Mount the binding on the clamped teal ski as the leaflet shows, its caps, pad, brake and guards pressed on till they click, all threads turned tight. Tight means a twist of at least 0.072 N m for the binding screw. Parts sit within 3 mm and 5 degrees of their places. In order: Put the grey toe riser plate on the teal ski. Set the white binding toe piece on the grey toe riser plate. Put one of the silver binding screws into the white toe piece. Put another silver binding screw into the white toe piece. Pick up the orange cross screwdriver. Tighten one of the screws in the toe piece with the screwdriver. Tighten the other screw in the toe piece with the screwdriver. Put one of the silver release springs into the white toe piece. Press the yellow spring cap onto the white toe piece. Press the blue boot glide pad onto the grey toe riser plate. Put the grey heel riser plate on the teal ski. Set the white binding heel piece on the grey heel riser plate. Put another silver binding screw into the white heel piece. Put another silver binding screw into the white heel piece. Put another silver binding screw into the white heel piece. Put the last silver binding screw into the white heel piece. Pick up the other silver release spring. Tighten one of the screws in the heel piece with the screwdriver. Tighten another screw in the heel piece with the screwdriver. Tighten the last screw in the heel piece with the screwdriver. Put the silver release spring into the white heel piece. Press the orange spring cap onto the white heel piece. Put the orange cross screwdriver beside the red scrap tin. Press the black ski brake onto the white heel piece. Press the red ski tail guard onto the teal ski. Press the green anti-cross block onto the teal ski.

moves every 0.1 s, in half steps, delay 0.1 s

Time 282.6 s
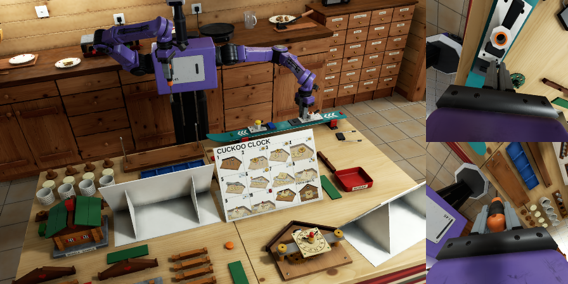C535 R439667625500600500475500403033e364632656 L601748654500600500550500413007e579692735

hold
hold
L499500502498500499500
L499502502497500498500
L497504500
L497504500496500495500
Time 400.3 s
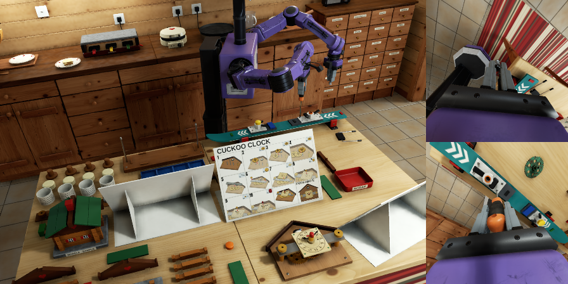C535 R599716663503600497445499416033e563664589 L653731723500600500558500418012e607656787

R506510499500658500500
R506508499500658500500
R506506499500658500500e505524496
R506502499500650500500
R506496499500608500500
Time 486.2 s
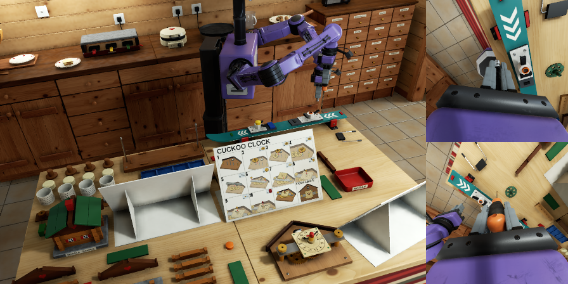C535 R617685629501600500458500409033e552654587 L624734680500600501463501407012e611662761

L436518402497564500500
L450522420497552500500e488524436
R503502500502500501500 L469520449499534502500
R504502501
R504502501
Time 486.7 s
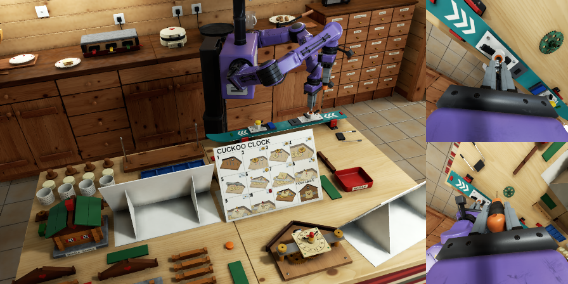C535 R617684627500600500458500409033e551654587 L612738663500600500429500429012e609668744

hold
hold
hold
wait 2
L507506498
hold
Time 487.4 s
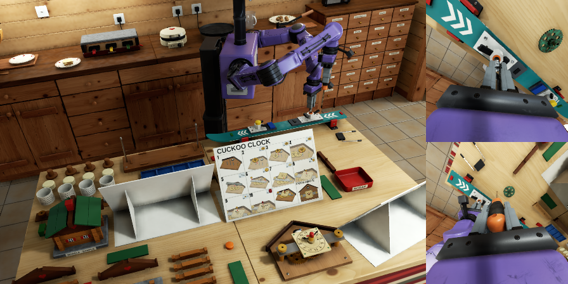C535 R617684628500600500458500409033e551654587 L612738662500600500429500429012e609668744

hold
hold
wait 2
L504506498500500497500
L504510498
L504514498
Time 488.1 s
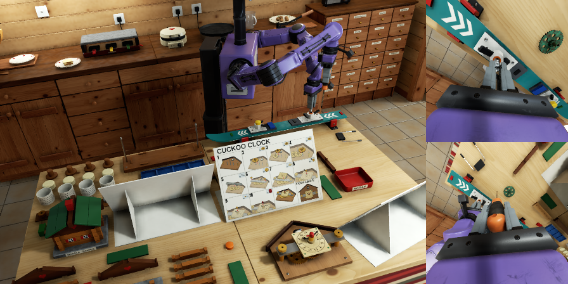C535 R617684628500600500458500409033e551654587 L612739662501600500429500429012e609669744

L502516497
L502516497
L504516498
L503516500
L503516500
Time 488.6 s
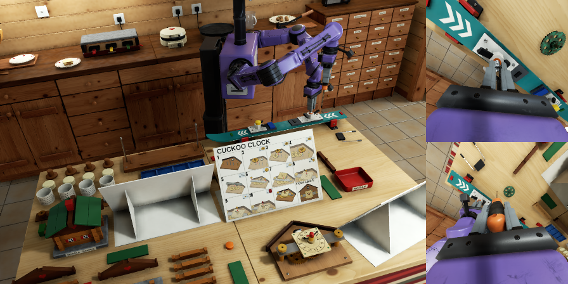C535 R617684628500600500458500409033e551654587 L613741662501600500429501429012e609670744

L503516500
L502516497
L502516497
L501516498
L503516500
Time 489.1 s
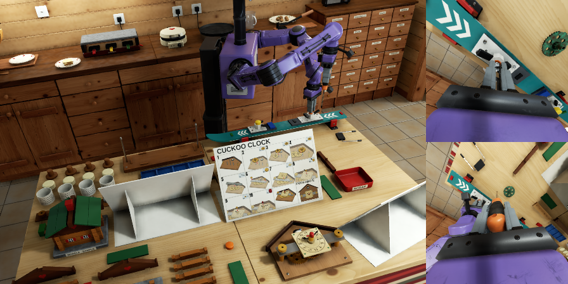C535 R617684628500600500458500409033e551654587 L613744662501600500429501429012e609671743

L503514500
hold
hold
hold
L501504498500500500510
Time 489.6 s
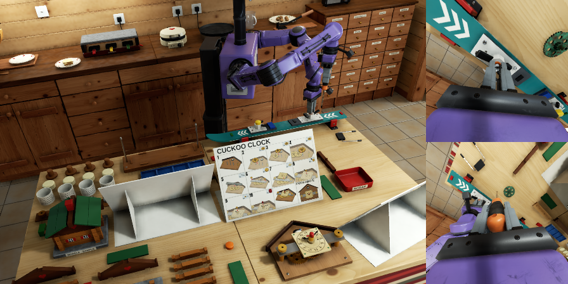C535 R617684628500600500458500409033e551654587 L613745662501600500429501429012e610672743

L502504497500500500508
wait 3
L503502500
hold
hold
L505478516
L507454538
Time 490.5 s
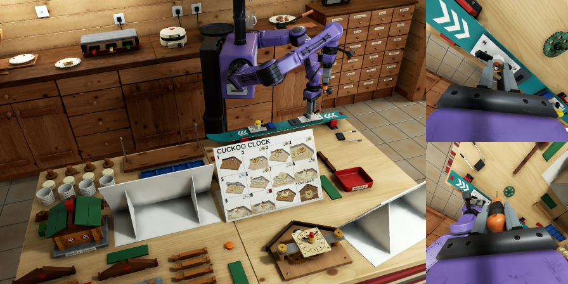C535 R617684628500600500458500409033e551654587 L613746662501600500429501429020e609672743

L511440568e511446578
L513442595e513450602
L516448612
L518452619500500503500
L518454622
